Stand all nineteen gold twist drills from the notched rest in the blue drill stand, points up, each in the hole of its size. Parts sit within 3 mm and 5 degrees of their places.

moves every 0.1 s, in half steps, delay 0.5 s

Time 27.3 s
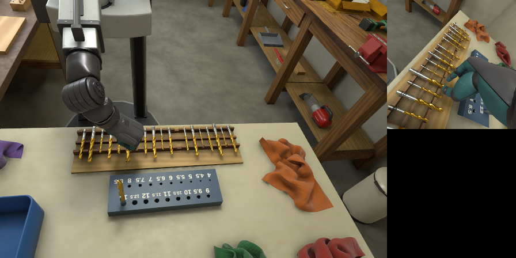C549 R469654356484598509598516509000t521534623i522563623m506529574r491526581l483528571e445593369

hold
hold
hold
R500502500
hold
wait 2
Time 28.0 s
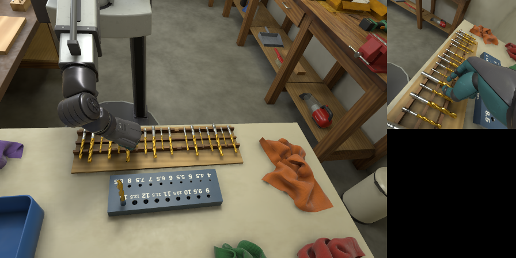C549 R468657361485596523598512515000t521534623i522563623m506529574r491526581l483528571e443600365

R500506500
R499514502
R499522502499500497500
R500524500
R499520497
R499514497
hold
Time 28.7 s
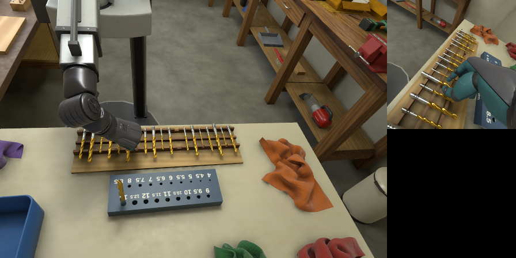C549 R468658361485596523598512515000t521534623i522563623m506529574r491526581l483528571e443600365

hold
hold
Rt500502500i500494499
hold
Rt500502500i499493499
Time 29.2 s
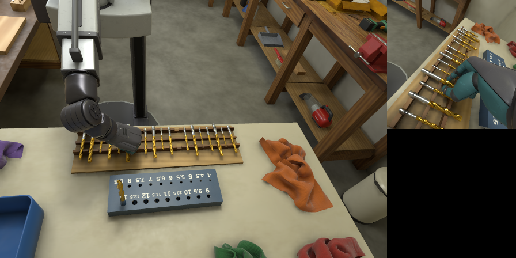C549 R468663361486596523598511515000t521534623i522563623m506529574r491526581l483528571e443604365

Rt500504499i499492498
Rt500505498i499490497
Rt500507498i499490497
Rt501509497i499490497
Rt501510496
Rt501511496i500490497
